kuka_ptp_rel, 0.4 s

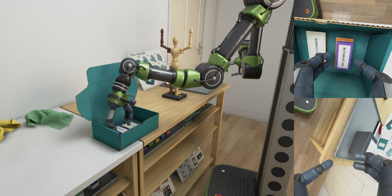R joints 79 -14 133 -2 -113 -100, 213 -467 99, 59 14 -79, 73 32 60, 42, tips 0 -30 129, 12 29 131, -12 29 130. L joints 33 27 76 -25 -76 -137, 553 579 60, -1 -6 -100, 23 97 -6, 53, tips 0 35 145, 12 -34 146, -12 -34 146. Torso joints 638. Base. Camera 126 1216 436, 41 -85 -32, -90 -43 -1

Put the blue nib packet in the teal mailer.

R: PTP_REL {A1 0.04, A2 0.05, A3 -0.04, A4 0.02, A5 -0.03, A6 -0.04}
R: GRIP(41.5)
L: PTP_REL {A1 1.95, A2 2.81, A3 4.04, A4 5.94, A5 -12.82, A6 -7.05}
L: GRIP(53.2)
